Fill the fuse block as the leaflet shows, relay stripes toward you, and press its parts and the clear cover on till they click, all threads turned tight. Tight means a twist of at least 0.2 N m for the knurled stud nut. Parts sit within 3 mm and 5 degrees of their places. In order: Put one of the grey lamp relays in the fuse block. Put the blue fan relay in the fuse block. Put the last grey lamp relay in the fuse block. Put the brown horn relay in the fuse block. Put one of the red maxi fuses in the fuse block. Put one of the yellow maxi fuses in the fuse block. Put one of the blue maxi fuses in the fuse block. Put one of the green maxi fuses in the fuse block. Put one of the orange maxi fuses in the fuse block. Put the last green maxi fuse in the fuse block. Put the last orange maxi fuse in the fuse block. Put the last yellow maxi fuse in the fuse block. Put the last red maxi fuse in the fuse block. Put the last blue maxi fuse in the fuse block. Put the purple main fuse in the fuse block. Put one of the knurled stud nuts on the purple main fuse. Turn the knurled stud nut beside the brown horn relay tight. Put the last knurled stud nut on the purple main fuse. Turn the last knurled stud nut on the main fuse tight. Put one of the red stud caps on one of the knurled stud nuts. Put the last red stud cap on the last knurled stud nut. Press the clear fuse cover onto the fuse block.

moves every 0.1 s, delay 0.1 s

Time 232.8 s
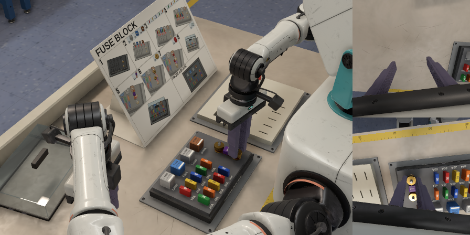C541 R534725478500600500422500437023e583663535 L460699404500600500533500594081e478635331

R500500500500555500500
R500500500500555500500
R500500500500555500500
R500500500500556500500
R500500500500556500500
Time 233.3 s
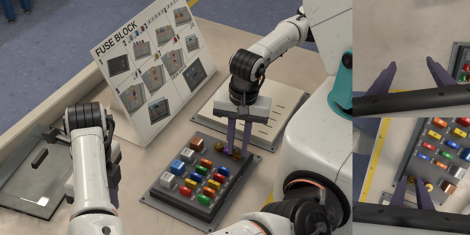C541 R535725478500600500407500536023e583665535 L460699404500600500533500594081e478635331

R499500500500555500500e499499500
R499500500500555500500
R499500500500555500500
R499500500500555500500
R499500500500555500500
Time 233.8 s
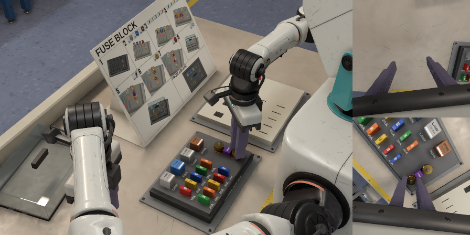C541 R535725478500600500484500599023e583665535 L460699404500600500533500594081e478636331

R499500500500555500500
R499500500500555500500
R499500500500556500500
R499500500500556500500
R499500501500555500500
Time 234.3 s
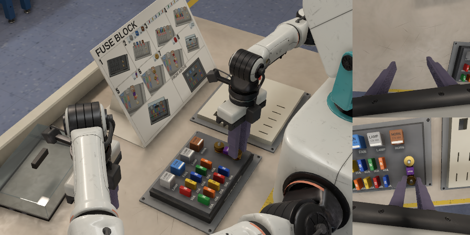C541 R535725478500600500578500563023e583667535 L460699404500600500533500594081e478636331

R499500501500553500500
R499500501500546500500
R500500500501536500500
R500500500501521500500
hold
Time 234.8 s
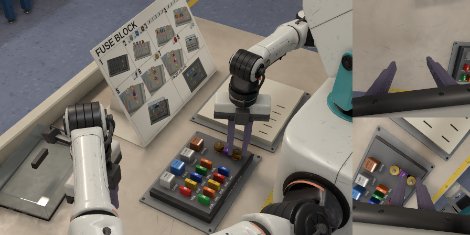C541 R535725478500600500599500488024e583668534 L460699404500600500533500594081e478636331

hold
R500500500499502500510
R500500500500502500509
hold
hold
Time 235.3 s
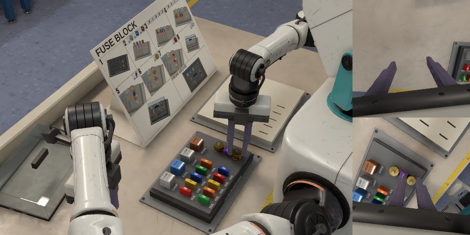C541 R535725478500600500599500485024e583668534 L460699404500600500533500594081e478636331

hold
hold
R500499500
R500491500e500492501
R500481502500500500494
R502472508500499500500e506480505
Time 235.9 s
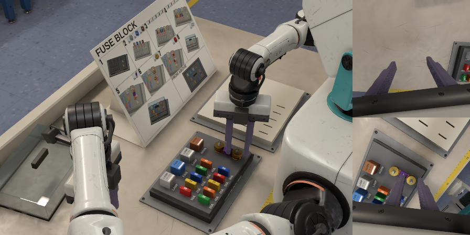C541 R535723478500600500599500484033e583667534 L460699404500600500533500594081e478635331

R504469515499496500500e513471508
R506478520500490500500e519479509
R507491523500485500500e521494508
R508498528500482500500
R509501533500481499500
